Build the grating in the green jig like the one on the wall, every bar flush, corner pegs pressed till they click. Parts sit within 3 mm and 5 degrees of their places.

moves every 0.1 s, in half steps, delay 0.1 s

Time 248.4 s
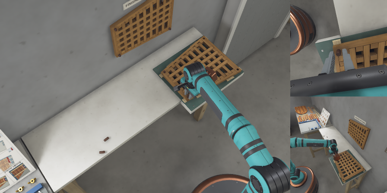C563 R549844429500600500439500579022

R500488498
hold
hold
hold
R500496498500500500478
hold
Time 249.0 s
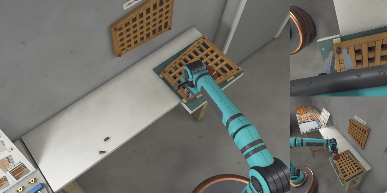C563 R549842429500600500439500579022

hold
hold
R501500496
R501506496
R500512498
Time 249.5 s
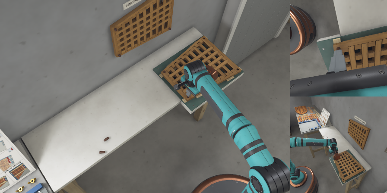C563 R549842429500600500439500579000

R498514498
R498514498
R499512496
R498514498
R498516498
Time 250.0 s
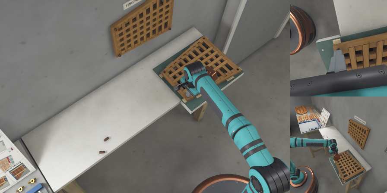C563 R549844429500600500439500579000

R500518498
hold
hold
hold
R501490496
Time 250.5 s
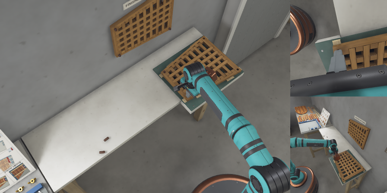C563 R549845429500600500439500579000

R499472496500498500500
R495456493500490502500
R488446490497480504528
R474452485497468506500
R461464479495460507500
